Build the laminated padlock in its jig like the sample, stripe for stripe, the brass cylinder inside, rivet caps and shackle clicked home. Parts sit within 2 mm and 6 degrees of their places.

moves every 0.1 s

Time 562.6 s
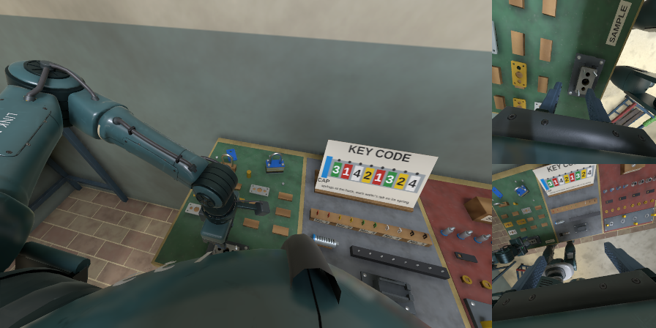C548 R572512288500600500597500474110e606484227 L481621300500600500473500404046e416539323 E514548

L505498550
L505510551
L504515551
L504516547
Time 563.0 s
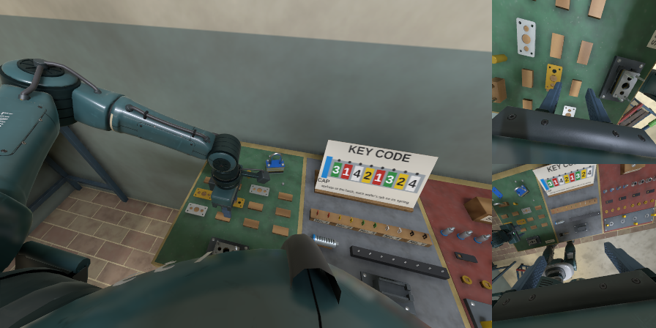C548 R572512288500600500597500474110e606484227 L483626322500600500473500404046e415538323 E514548

L504514541e510505503
L503510528
L501504514
hold
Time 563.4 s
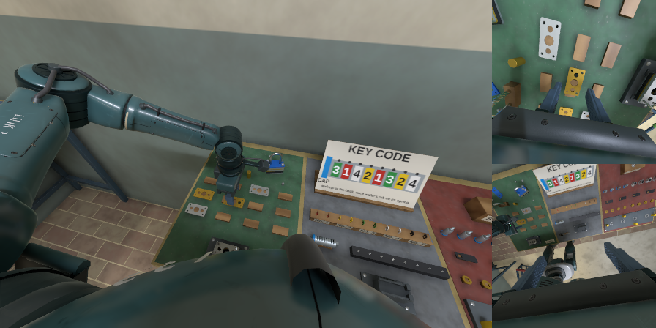C548 R572512288500600500597500474110e606484227 L484629332500600500473500404046e418540324 E514548

hold
hold
L500500500500499500500
hold
hold
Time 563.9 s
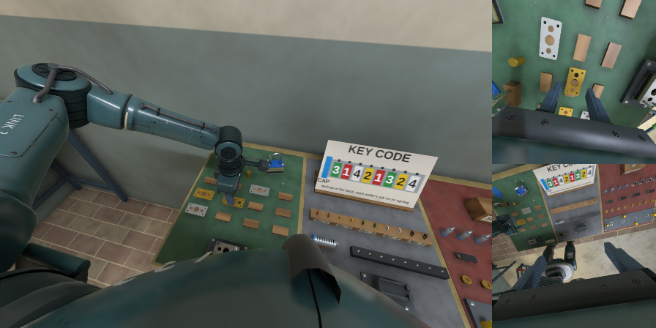C548 R572512288500600500597500474110e606484227 L484629332500600500474500403046e418540324 E514548

L500507499
L500514499
L500518499
L500516500
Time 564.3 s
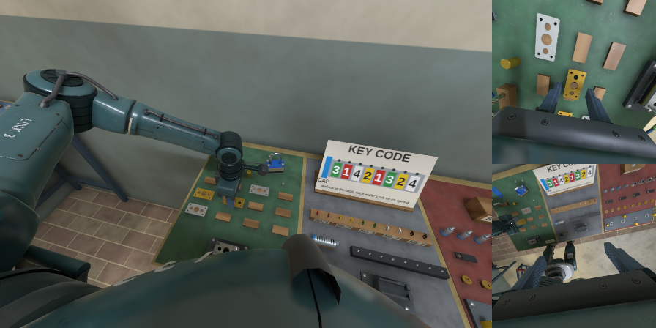C548 R572512288500600500597500474110e606484227 L484633331500600500474500403046e419543324 E514548

L500513500
L500509500
hold
hold
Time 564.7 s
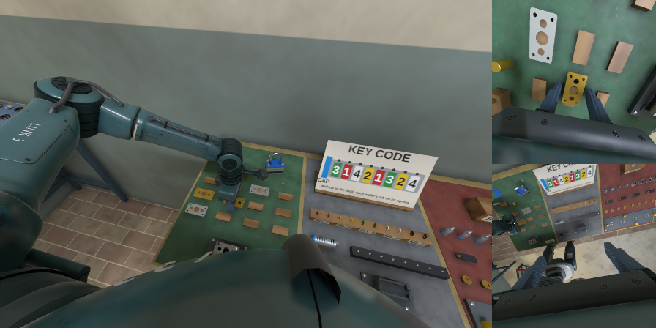C548 R572512288500600500597500474110e606484227 L484638331500600500474500403046e420545324 E514548

hold
L500500500500500500460
L500500500500500500460
L500500500500500500460
L500500500500500500463
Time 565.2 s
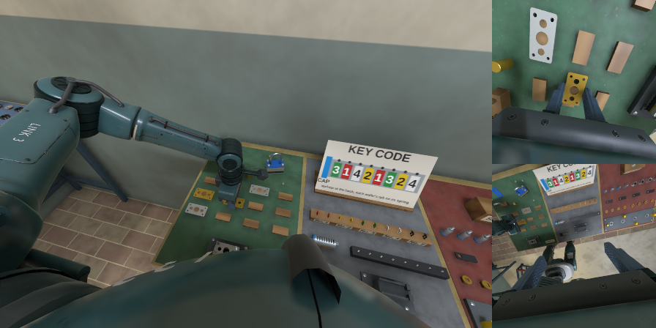C548 R572512288500600500597500474110e606484227 L484638331500600500474500403034e420545324 E514548

hold
hold
L500496497
L499490491
L498483480
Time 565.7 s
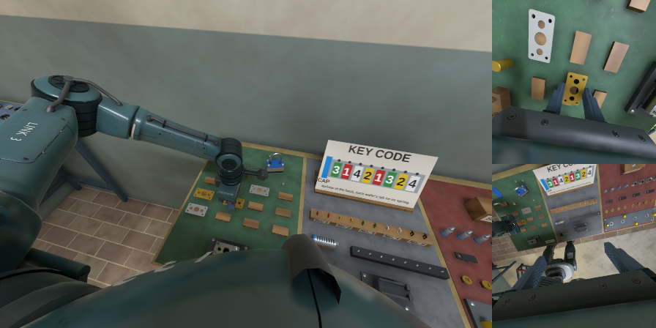C548 R572512288500600500597500474110e606484227 L484636330500600500474500404033e419544324 E514548

L497480468e493486499
L497478459
L496478455
L496481453
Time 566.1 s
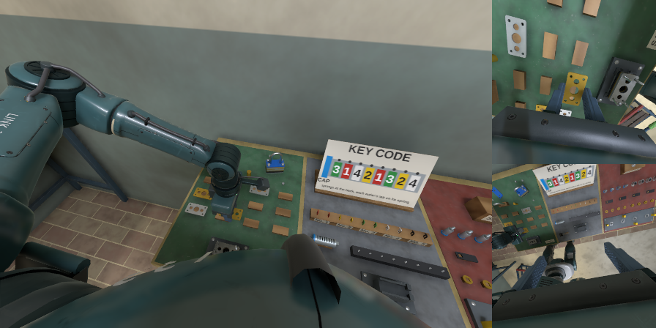C548 R572511288500600500597500474110e606484227 L483626314500600500474500403033e415539323 E514548

L496487452
L496493454
L496500459
L497503471
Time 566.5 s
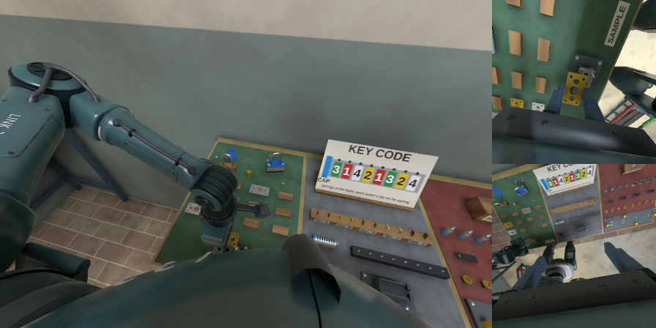C548 R572511288500600500597500474110e606484227 L481623295500600500474500403033e417540323 E514548

L499502487
L500501497
hold
hold
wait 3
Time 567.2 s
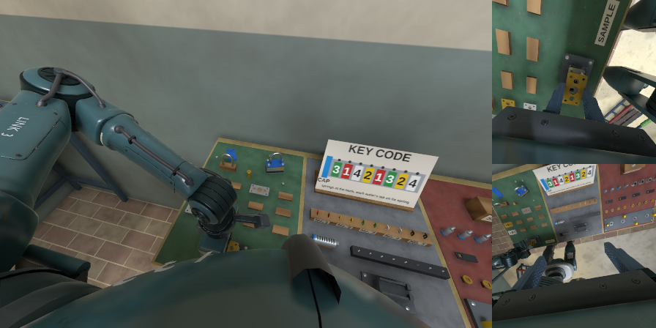C548 R572511288500600500597500474110e606484227 L480623291500600500474500403033e418542324 E514548

L500503501500501500500
L500506501
L501507500e504501501
L501508500
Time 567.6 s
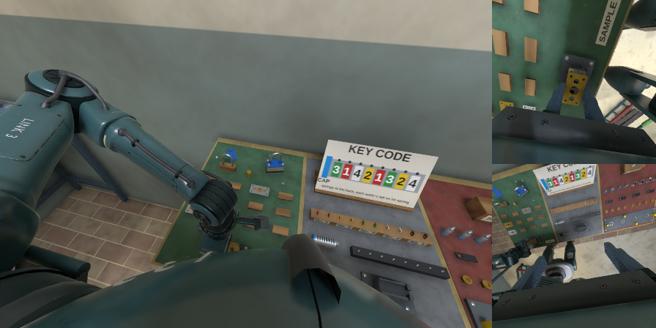C548 R572512288500600500597500474110e606484227 L481626291500600500473500404033e419543324 E514548

L500512501
L500516500
L500512500
hold
